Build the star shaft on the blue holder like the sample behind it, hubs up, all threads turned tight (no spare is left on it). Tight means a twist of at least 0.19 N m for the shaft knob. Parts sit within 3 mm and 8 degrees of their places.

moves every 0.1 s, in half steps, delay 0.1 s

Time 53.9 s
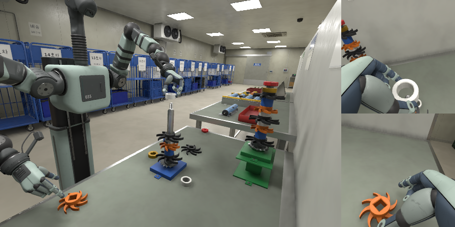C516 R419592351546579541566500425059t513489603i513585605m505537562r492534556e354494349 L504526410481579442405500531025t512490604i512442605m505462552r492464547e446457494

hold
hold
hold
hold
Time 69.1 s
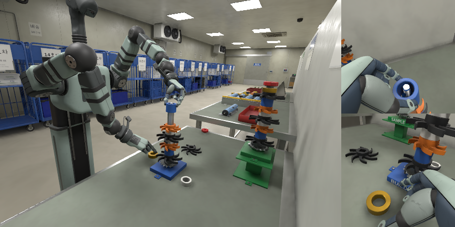C516 R478596428527579555590500456060t513490603i513588604m505536562r492534555e430496386 L505539410473579445410500544024t513488605i513440605m505462552r492464547e454464489

L497546503
L497532503
L499520503
L499510503
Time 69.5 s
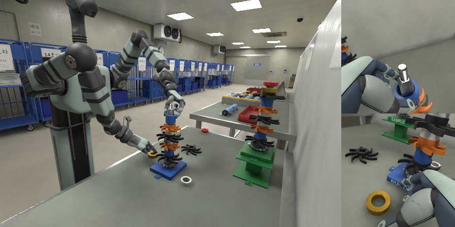C516 R478596428527579555590500456060t513490603i513588604m505536562r492534555e430496386 L505548410473579445410500544024t513488605i513440605m505462552r492464547e458467487

hold
hold
L499500504t500492499i501508498
L500500506t499500500i500501500
L500498506t500501500i500499500
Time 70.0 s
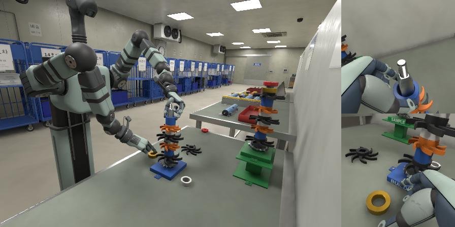C516 R478596428527579555590500456060t513490603i513588604m505536562r492534555e430496386 L505549411473579445410500544025t514489605i513440605m505462552r492464547e458467487

L504496511
L514492535t500501500i500499500
L527488561
L535502579500498500500t499504500i499493500m500501504r500501503
